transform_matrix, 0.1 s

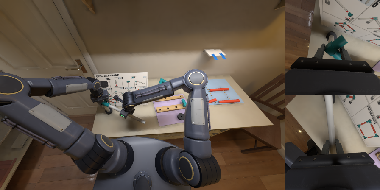R 320 157 150, 9 24 -97, 94 -34 1, 20. L 390 343 140, 1 -1 -100, 43 -90 1, 50. Base. Camera 46 11 774, 58 6 -81, 11 -99 0
right matrix: 0.323 0.942 0.091 0.320 0.912 -0.336 0.237 0.157 0.253 0.007 -0.967 0.150; gripper: 0.020
left matrix: 0.902 0.431 0.006 0.390 0.431 -0.902 -0.008 0.343 0.002 0.010 -1.000 0.140; gripper: 0.050
base: 0.000 0.000 0.000

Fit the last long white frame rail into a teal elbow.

right matrix: 0.321 0.942 0.093 0.323 0.911 -0.334 0.240 0.164 0.257 0.008 -0.966 0.150; gripper: 0.000
left matrix: 0.902 0.432 0.007 0.390 0.432 -0.902 -0.006 0.342 0.003 0.009 -1.000 0.142; gripper: 0.040
